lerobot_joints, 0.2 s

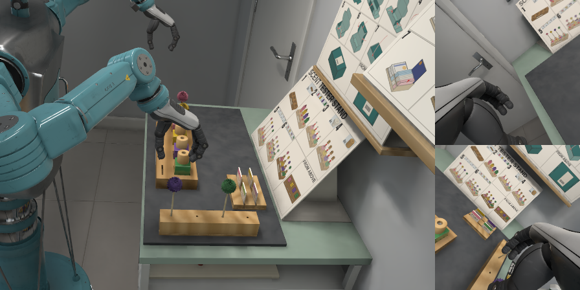R joints 120 71 -94 132 74 -78 60, 452 -268 199, 0 0 -100, 100 5 0, 51, tips 15 14 125, 24 80 126, 6 80 125. L joints 106 87 -74 131 76 -85 53, 423 372 213, -1 0 -100, -99 -17 1, 50, tips 15 -14 124, 24 -79 125, 6 -79 125. Torso joints 269. Base. Camera 376 -1062 715, 17 84 -52, 98 -12 13
{"right_j1.pos": 120.0, "right_j2.pos": 71.1, "right_j3.pos": -93.6, "right_j4.pos": 131.8, "right_j5.pos": 74.3, "right_j6.pos": -78.4, "right_j7.pos": 60.1, "right_grip.pos": 54, "right_thumb_x.pos": 14.9, "right_thumb_y.pos": 13.6, "right_thumb_z.pos": 125.1, "right_index_x.pos": 23.6, "right_index_y.pos": 80.2, "right_index_z.pos": 126.0, "right_middle_x.pos": 5.9, "right_middle_y.pos": 79.9, "right_middle_z.pos": 125.5, "left_j1.pos": 106.2, "left_j2.pos": 87.4, "left_j3.pos": -74.2, "left_j4.pos": 131.3, "left_j5.pos": 76.0, "left_j6.pos": -85.0, "left_j7.pos": 52.9, "left_grip.pos": 52, "left_thumb_x.pos": 15.5, "left_thumb_y.pos": -14.3, "left_thumb_z.pos": 124.4, "left_index_x.pos": 23.8, "left_index_y.pos": -79.4, "left_index_z.pos": 125.3, "left_middle_x.pos": 5.9, "left_middle_y.pos": -79.0, "left_middle_z.pos": 125.5, "t1.pos": 269.3, "forward.pos": 0.0, "left.pos": 0.0, "turn_left.pos": 0.0}

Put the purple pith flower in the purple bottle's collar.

{"right_j1.pos": 118.7, "right_j2.pos": 75.8, "right_j3.pos": -93.7, "right_j4.pos": 131.6, "right_j5.pos": 73.3, "right_j6.pos": -77.5, "right_j7.pos": 57.2, "right_grip.pos": 54, "right_thumb_x.pos": 14.8, "right_thumb_y.pos": 13.7, "right_thumb_z.pos": 125.1, "right_index_x.pos": 23.6, "right_index_y.pos": 80.3, "right_index_z.pos": 125.9, "right_middle_x.pos": 5.9, "right_middle_y.pos": 80.0, "right_middle_z.pos": 125.4, "left_j1.pos": 106.2, "left_j2.pos": 87.4, "left_j3.pos": -74.2, "left_j4.pos": 131.2, "left_j5.pos": 75.9, "left_j6.pos": -85.1, "left_j7.pos": 52.9, "left_grip.pos": 52, "left_thumb_x.pos": 15.6, "left_thumb_y.pos": -14.1, "left_thumb_z.pos": 124.3, "left_index_x.pos": 23.9, "left_index_y.pos": -79.6, "left_index_z.pos": 125.3, "left_middle_x.pos": 5.8, "left_middle_y.pos": -78.5, "left_middle_z.pos": 125.4, "t1.pos": 269.3, "forward.pos": 0.0, "left.pos": 0.0, "turn_left.pos": 0.0}
